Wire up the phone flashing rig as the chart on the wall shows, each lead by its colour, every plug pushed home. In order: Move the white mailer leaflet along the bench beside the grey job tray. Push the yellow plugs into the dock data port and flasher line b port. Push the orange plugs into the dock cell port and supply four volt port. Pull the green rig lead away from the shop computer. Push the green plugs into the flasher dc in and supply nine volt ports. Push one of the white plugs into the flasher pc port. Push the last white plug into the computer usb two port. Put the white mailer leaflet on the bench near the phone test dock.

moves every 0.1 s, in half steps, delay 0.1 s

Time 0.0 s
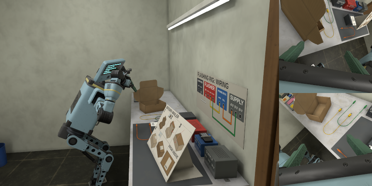C512 R475578642535568565584508446110e433608576 L466587760546566441457459420110e415607839

hold
R500496500 L500496500
R500486500e505490502 L500486500e505494493
R497474499e508480503 L497472499e508486489
R497462499e508468503 L497460499e507474488
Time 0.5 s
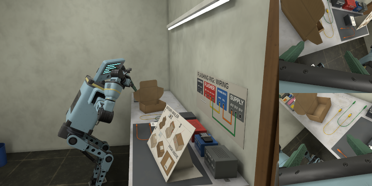C512 R474575642535567565584508446110e435606576 L466583760546566441457459420110e416605838

R499452498500500500500e507456501 L500452500e505464488
R500444500e505448502 L500444500501500497500e505456488
R500452500e503454501 L500452500e503460492
R500464500e500466500 L500464500e499468494
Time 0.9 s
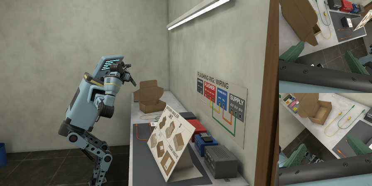C512 R474564642535567565584508446110e436596576 L466572760547566441456459420110e417596836

R498462501501500497500e500464500 L500462500e499464494
R498462501e497464499 L499462498e497466495
R500458500e497458499 L499458498e497462495
R500458500e497458499 L500458500e496460496
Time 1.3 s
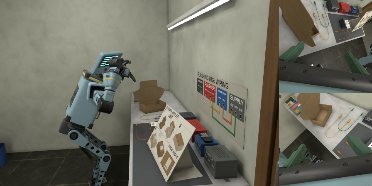C512 R474557642536567565584507446110e436590576 L466565760547566441456459420110e417591835

R500460500e500460500 L500460500e496462496
R499460498e497460499 L500460500e495462494
R499458498e495456498 L498458501e493460495
R500460500e495458498 L498460501e493462495
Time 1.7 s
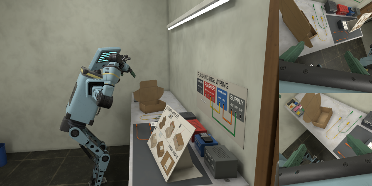C512 R474547642536567565584507446110e435578576 L465555760547566441456459420110e416580833

R500466500e495464498 L500466500e492466493
R500466500e495462498 L502466499e489464492
R503470501e493464499 L503470501e484466495
R503480501499500503500e495472498 L503482501e484478495
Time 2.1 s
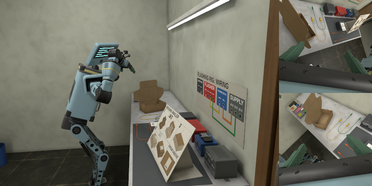C512 R474539642536567565584507446110e433570575 L466547760547566441456459420110e413572832

R504494503e500488500 L504498503499500503500e493494495
hold
hold
R499496498
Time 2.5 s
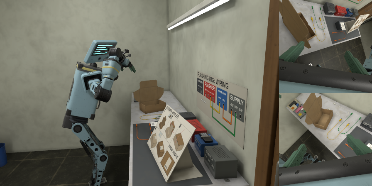C512 R475539642535568565584508446110e433569576 L466548760546566441457458420110e412572831

hold
L500498500
R500498500 E513500
E539501
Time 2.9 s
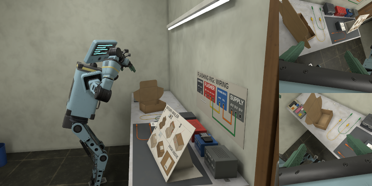C512 R475539642535568565584508446110e433569576 L466547760546566441457459420110e412572831

E573502
E604503
E626504
E634504
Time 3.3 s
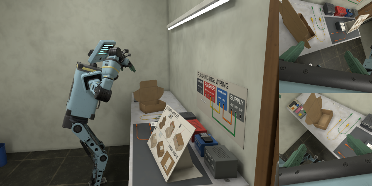C512 R475539642535568565584508446110e433569576 L466547760546566441457459420110e412572831

E627504
E604503
E571502
hold
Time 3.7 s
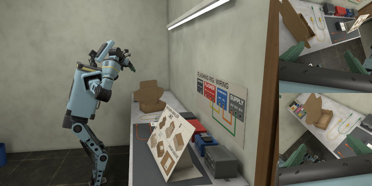C512 R475539642535568565584508446110e433569576 L466547760546566441457459420110e412572831

L500500500
hold
hold
hold
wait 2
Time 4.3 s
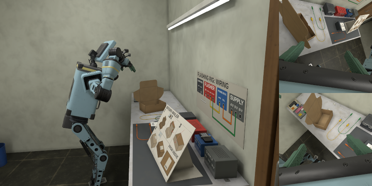C512 R475539642535568565584508446110e433569576 L466547760546566441457459420110e412572831

hold
L505498503498496499500
L513496505496492498500
L521492506495488497500
L530490511491484496500e496498504
L538486517489480495500e491496509
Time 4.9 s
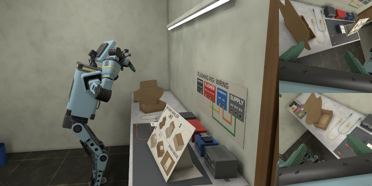C512 R475539642535568565584508446110e433569576 L470546761551564442462457418110e412572831

L546484523487474491500e488496510
L551478528486470488500e488498510
L556476535484468487500e488498510
L563472543481466484500e487498512
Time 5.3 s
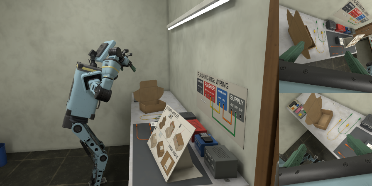C512 R475539642535568565584508446110e433569576 L478543766564556447473451417110e410571833

L566466551480464481500e485498512
L566460560480464477500e484496514
L562454569480462472500e481496515
L558454576479464470500e479500516
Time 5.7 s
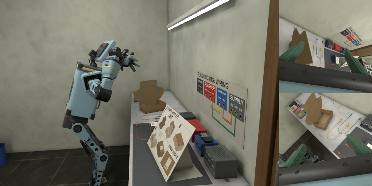C512 R475539642535568565584508446110e434569576 L494534778585536461488441420110e407570836

L553446581480466465500e476496517
L545444583483468462500e476496517
L536440585487470460500e476498517
L524440581490476457500e477498515
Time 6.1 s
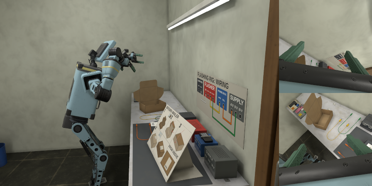C512 R475539642535568565584508446110e433569576 L505523796598508480491432427110e402569840

L512440578493482456500e474498516
L503442571499488457500e471496517
L495450558505494458500e471496517
L488460546512498459500e470498516
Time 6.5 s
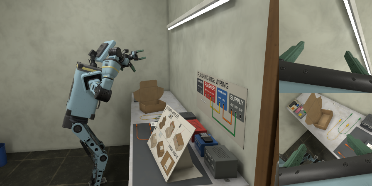C512 R475539642535568565584508446110e433569576 L507510812597476492478435427110e396568843

L484470532516504463500e470498514
L478478516522512471500e470494514
L473484495528520476500e476494512
L467480472532526480500
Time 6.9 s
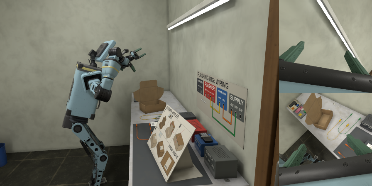C512 R475539642535568565584508446110e433569576 L504504818589456485462450422110e391567846

L463478453535528484500e488486505
L463490445538530490500e492486503
L469514446540530500500e495488502
L472530457542526510500e492486503
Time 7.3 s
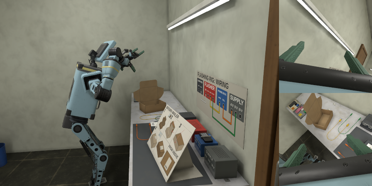C512 R475539642535567565584508446110e433569576 L496502808576456452439479423110e388564847

L479550467544522520500e492484503
L482562482543516526500e492484503
L488574496542510532500e495486502
L491582513542504537500e495486502
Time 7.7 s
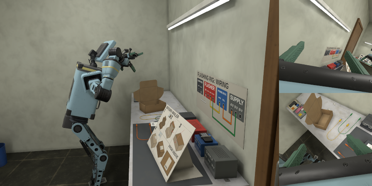C512 R475539642535568565584508446110e433569576 L492511802572481433431491428110e386561848

L492582529538498539500e495482502
L489582544535490542500e492484503
L486578558534484544500e490486502
L484574568531480545500e496488500
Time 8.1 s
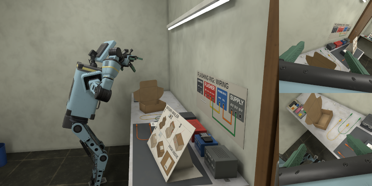C512 R475539642535568565584508446110e433569576 L490529808573521435434493425110e385559848

L481566573528476543500e496488500
L479560577524472541500e493488501
L474550579521470538500e497490501
L470542577519468534500e497492501
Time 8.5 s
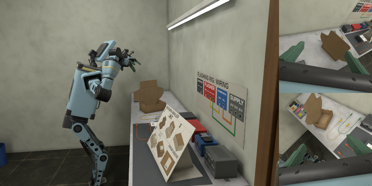C512 R475539642535568565584508446110e433569576 L485545825569559458454491411110e383556849

L469532574518468531500e496490500
L468528569515470528500e493490501
L469524563512470524500e497492501
L469516556512472521500e496494500
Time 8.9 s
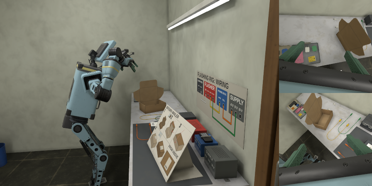C512 R475539642535568565584508446110e433569576 L479551839562575479475494403110e382555849

L472512546509476518500e500492500
L474508538506480514500e500496500
L478506531505484512500
L485504521504488509500
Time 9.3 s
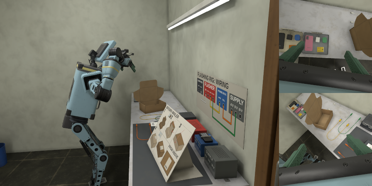C512 R475539642535567565584508446110e433569576 L472554851553585496496498400110e381553849

L491506513504492506500
L497500505
hold
hold
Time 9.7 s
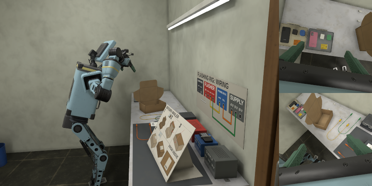C512 R475539642535568565584508446110e433569576 L471555853550587500501500400110e381553849

L500500500
hold
R499518502500500500479 L500500500500500500481
R498548504497502501500
R504576509497504501467 L500500500500500500466
R517592515
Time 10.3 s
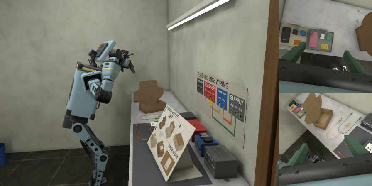C512 R474546643535568564583508445084e434577577 L471555853550587500501500400089e381553849

R528600521497502501488 L500500500500500500487
R535600524496502503500
R540598527497502501492 L500500500500500500494
R543596526497502501500
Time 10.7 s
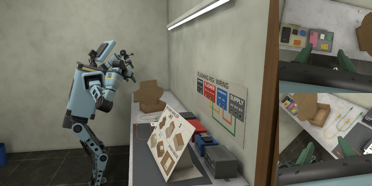C512 R481567648536570562582508444058e432593581 L471555853550587500501500400063e381553849

R544596524497504501493 L500500500500500500493
R544594524
R541590525497502501494 L500500500500500500495
R538582522497502501500
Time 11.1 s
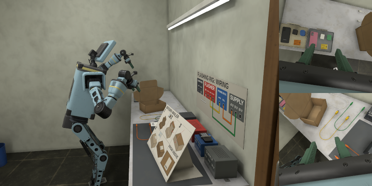C512 R489585652536571560581507442050e429601583 L471555853550587500501500400056e381553849

R529558514498502499500
R513526506
hold
R500500500
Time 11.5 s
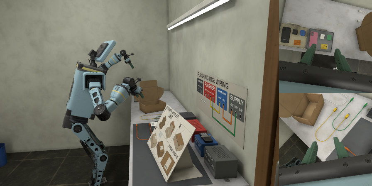C512 R495598656537572559581506442044e427605584 L471555853550587500501500400051e381553849

R500500500
B500500498
B502499494
B504497487
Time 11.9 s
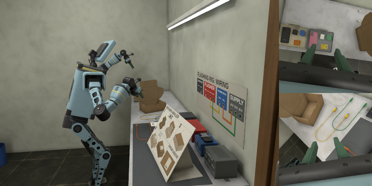C512 R495598655537572558580506441044e426605584 L472555853550587500500500400051e383553849

B506495479
B507493472
B509492466
B511490459
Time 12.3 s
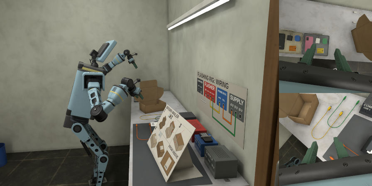C512 R494598643542572555575506435044e420605578 L487555842550587496492500400051e397553846

B513489453
B514488447
B515486441
B516484436
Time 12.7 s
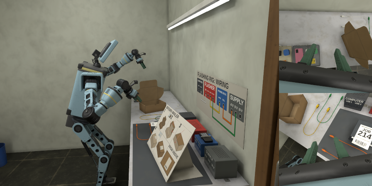C512 R490598621550572548564506424044e407605568 L514555819548587488476500403051e426553836

B518483432
B519483428
B520482425
B520481421
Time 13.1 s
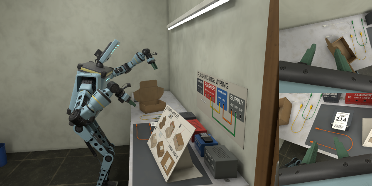C512 R479598593559572536547506412044e386605558 L544555781545587478456500410051e462553816

B521480418
B521480416
B522479416
B522479415
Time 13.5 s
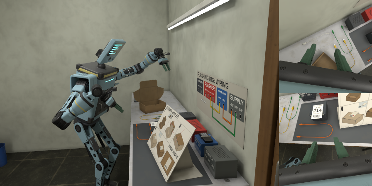C512 R459598563566572521523506403044e360605553 L568555729538587468435500424051e497553784

B522479414
B521480416
B521480416
B521480418
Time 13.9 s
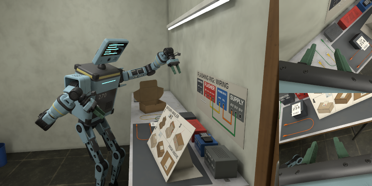C512 R435598541569572505501506400044e340605553 L579555679530587460420500440051e519553753

B521480420
B520481424
B519483427
B518484431
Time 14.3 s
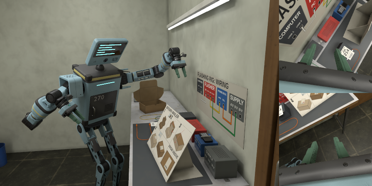C512 R401598523568572487475506403044e309605561 L576555618518587454407500463051e539553700

B516485436
B515485440
B514487445
B513489452
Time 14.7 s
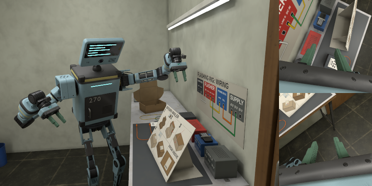C512 R375598516565572475458506409044e292605570 L564555578510587451402500480051e543553665

B511490458
B510491464
B508493471
B506495478
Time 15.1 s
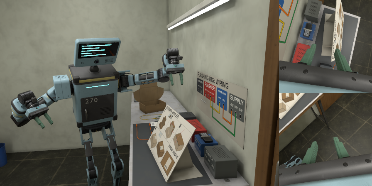C512 R359598514562572468448506415044e283605577 L554555555504587450400500491051e542553644

B504497485
B502499492
hold
hold
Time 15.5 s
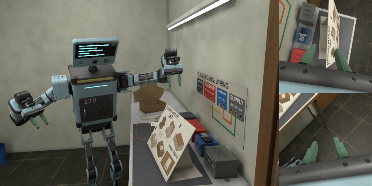C512 R355598514561572466446506416044e280605579 L551555549503587450400500494051e542553638

hold
hold
hold
R515506497502504504500 L505520475497496510500
R531510495503508506500 L508540449494494519500
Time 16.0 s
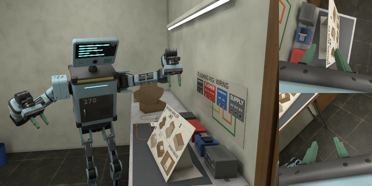C512 R356598514560572466445506417044e280603578 L551555549503586450400499494051e542553638

R542514492503510511500 L510556430494492527500
R545516489505512512500 L511560424492490530500
R547520490506514513500e513458445 L511564421490488533500
R547520490506514513500e536492437 L509566424490488533500
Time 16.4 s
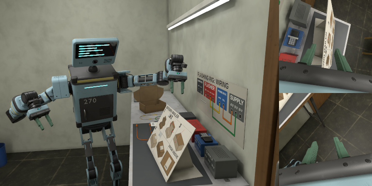C512 R364601512551578464438504422044e280593568 L554567534488583445403478488051e539559627

R552522490506514513500e556516435 L507570428491488532500
R555528488506514513500e562520436 L505576434491490527500
R551528488505512512500e563520446 L502568448492494523500
R544528491506510510500e559526458 L499564465494494519500
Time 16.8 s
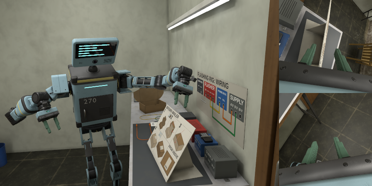C512 R376607510539585463430501429044e293597555 L555582519475575439412456483051e533565616

R527516497 L498536483
R507506500501502503500 L500512496498498503500
R499500502
hold
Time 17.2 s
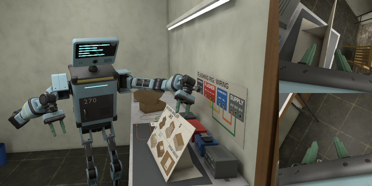C512 R380610509534587464427500431044e298599552 L555588516471571437415450483051e532567615

L498504499500500500493
L488518500
L477530501498500499486
L472538500
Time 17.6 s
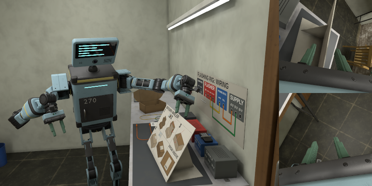C512 R381610509534587464427500431044e298599552 L554590515471571437415450483051e533569616

L471538498500500500480
L471538498
L473534499
L484522500
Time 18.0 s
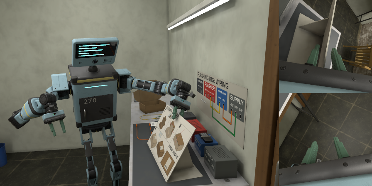C512 R381610509534587464428500431044e298599552 L548598515471571436415450483031e534575620

L493508500
L497508501500500500470
hold
hold
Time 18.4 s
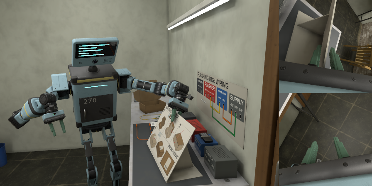C512 R380610509534587464428500431044e298599552 L545600515471572437415450482009e535576621

L499504497
hold
hold
L499476497
R500498500 L500448500
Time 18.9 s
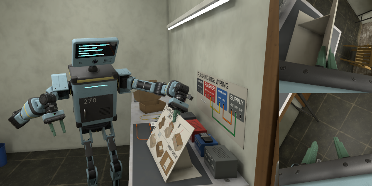C512 R380610509534587464428500431044e298599552 L546600515471572437415450482003e535576621

R496490502 L497426505498500499500
R493484505 L493426517
R491474495 L484426539
R490468481 L480422560
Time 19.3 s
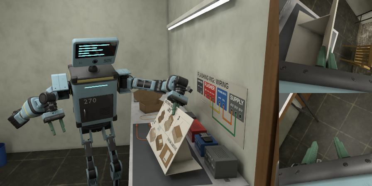C512 R380607509534587464428500431044e297597551 L544586518472572437415451482003e537570624

R493474475 L474420573
R496486475 L472420576
R499494474 L472420576
R497494473 L473418575
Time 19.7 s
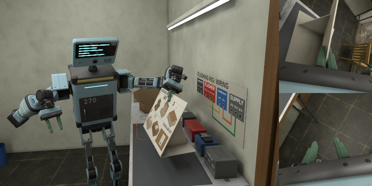C512 R378602504534587464428500431044e299596549 L539569533472572437415451482003e542565637

R498494471 L472420574
R498494471 L473420575
R498494467 L473420575
R498494464 L472418576
